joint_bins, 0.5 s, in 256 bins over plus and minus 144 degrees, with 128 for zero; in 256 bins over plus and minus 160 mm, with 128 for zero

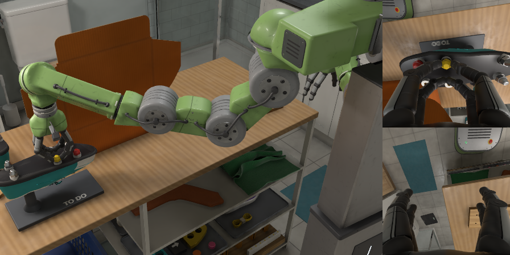R joints 24 -29 83 62 113 156 -1, 416 -342 113, 0 0 -100, 0 100 0, 126, tips 18 -74 147, 18 74 147, -18 74 147, -18 -74 147. L joints 57 37 48 25 131 138 -18, 413 675 187, 7 0 -100, 0 100 0, 13, tips 19 14 146, 18 -15 146, -18 -6 143, -18 6 143. Torso joints 745. Base. Camera -613 790 982, 71 -38 -59, -47 -88 1

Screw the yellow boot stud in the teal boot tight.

128 128 128 128 128 128 128 255 128 128 128 128 128 128 128 128 128 128 128 128 128 128 133 120 127 130 71 1 128 128 128 128 128 128 128 128 128 128 128 128 129 128 128 128
